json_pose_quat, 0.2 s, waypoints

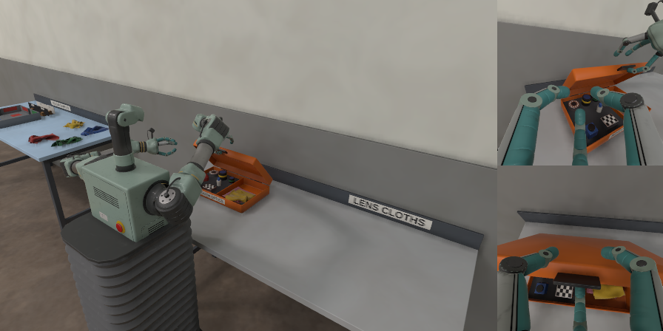R 688 131 299, 71 8 -70, -25 -90 -36, 74, tips 0 -45 146, 39 22 147, -39 23 146. L 568 391 270, 88 -47 -9, -34 -74 57, 38, tips 0 27 147, 23 -13 147, -23 -14 147. Base. Camera -557 -964 966, 72 54 -43, 60 -80 1
{"right": {"position": [0.688, 0.131, 0.299], "rotation": [0.122, -0.901, 0.191, -0.370], "gripper": 0.074, "thumb": [0.000, -0.045, 0.146], "index": [0.039, 0.022, 0.147], "middle": [-0.039, 0.023, 0.146]}, "left": {"position": [0.568, 0.391, 0.270], "rotation": [0.355, 0.737, 0.044, 0.574], "gripper": 0.038, "thumb": [0.000, 0.027, 0.147], "index": [0.023, -0.013, 0.147], "middle": [-0.023, -0.014, 0.147]}, "base": [0.000, 0.000, 0.000]}

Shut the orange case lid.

{"right": {"position": [0.681, 0.131, 0.293], "gripper": 0.073, "index": [0.039, 0.022, 0.146], "middle": [-0.038, 0.022, 0.147]}, "left": {"index": [0.024, -0.013, 0.147], "middle": [-0.024, -0.014, 0.147]}}
